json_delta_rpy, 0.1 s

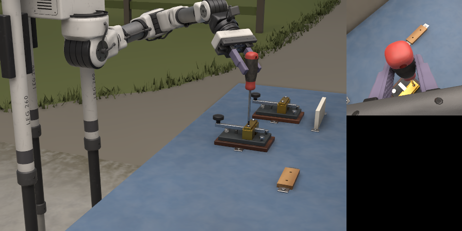R 712 87 1071, 68 -41 -61, -52 -86 0, 33. Base. Camera 1183 -1183 1375, -46 83 -31, 87 49 0

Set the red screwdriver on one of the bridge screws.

{"arm": {"position": {"x": 0.8, "y": 0.4, "z": 0.0}, "rotation": {"roll": 0.1, "pitch": 0.0, "yaw": -2.9}, "grip": 0.01}}
